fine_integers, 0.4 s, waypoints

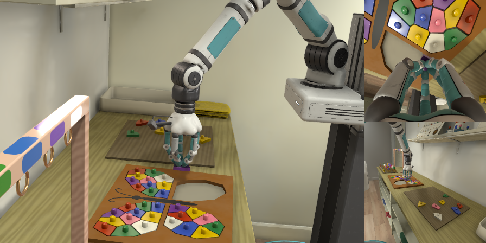R 525 336 844, -1 -1 -100, -41 -91 1, 8, tips 0 -12 146, 11 -4 146, 7 9 146, -7 10 146, -12 -4 146. Base. Camera 493 1521 1313, 3 -96 -28, -100 -5 7
52523,33572,84364,30659,-6545,-65,816,0,-1223,14647,1136,-388,14617,730,931,14637,-713,987,14626,-1193,-368,14639,0,0,0

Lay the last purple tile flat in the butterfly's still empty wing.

51592,42544,83130,30657,-6814,28,0,0,84,13880,-552,177,13521,-353,-566,13434,295,-509,13523,590,203,13453,-7,-9,0
